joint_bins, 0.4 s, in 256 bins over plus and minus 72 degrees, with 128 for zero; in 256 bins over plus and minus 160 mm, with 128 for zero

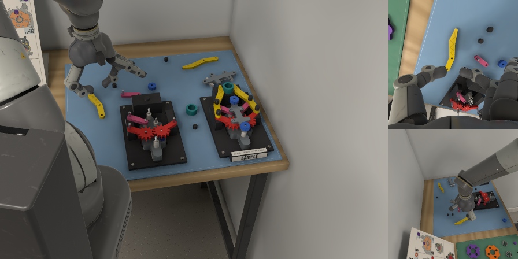R joints -54 38 -50 117 27 50 11, 529 90 874, 2 -4 -100, 70 -71 4, 26, tips 0 -26 158, 30 123 159, 0 23 160, -30 125 157. Torso joints 734. Base. Camera -352 -259 1658, 70 6 -71, 14 -99 5

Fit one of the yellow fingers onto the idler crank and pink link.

130 135 131 127 138 124 135 43 128 128 128 128 128 128 128 128 128 128 128 128 128 128 128 128
